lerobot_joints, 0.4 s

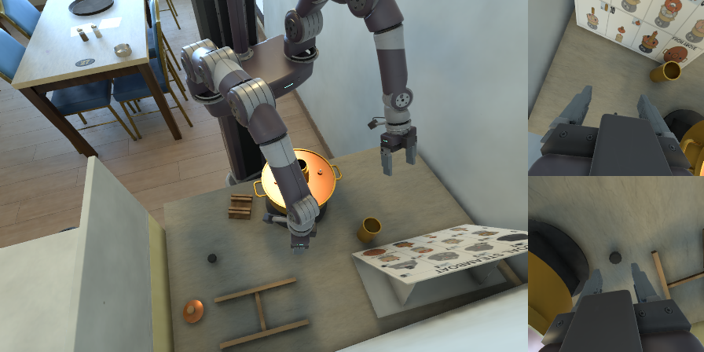R joints 0 71 5 62 0 43 -56, 586 -187 89, 1 0 -100, 83 -55 1, 54. L joints 5 26 47 74 59 6 -67, 580 212 179, 50 -4 -87, -9 -100 0, 84. Torso joints 785. Base. Camera 795 -389 877, -50 26 -83, 52 85 -5
{"right_j1.pos": -0.2, "right_j2.pos": 70.6, "right_j3.pos": 4.7, "right_j4.pos": 61.6, "right_j5.pos": -0.2, "right_j6.pos": 42.7, "right_j7.pos": -56.0, "right_grip.pos": 57, "left_j1.pos": 4.7, "left_j2.pos": 26.5, "left_j3.pos": 46.6, "left_j4.pos": 74.4, "left_j5.pos": 58.8, "left_j6.pos": 5.7, "left_j7.pos": -67.1, "left_grip.pos": 89, "t1.pos": 784.6, "forward.pos": 0.0, "left.pos": 0.0, "turn_left.pos": 0.0}

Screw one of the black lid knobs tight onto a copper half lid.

{"right_j1.pos": -0.4, "right_j2.pos": 72.0, "right_j3.pos": 4.7, "right_j4.pos": 60.4, "right_j5.pos": -0.5, "right_j6.pos": 42.3, "right_j7.pos": -55.5, "right_grip.pos": 57, "left_j1.pos": 4.7, "left_j2.pos": 26.6, "left_j3.pos": 46.4, "left_j4.pos": 74.4, "left_j5.pos": 58.8, "left_j6.pos": 5.7, "left_j7.pos": -67.0, "left_grip.pos": 89, "t1.pos": 784.6, "forward.pos": 0.1, "left.pos": 0.1, "turn_left.pos": 0.0}
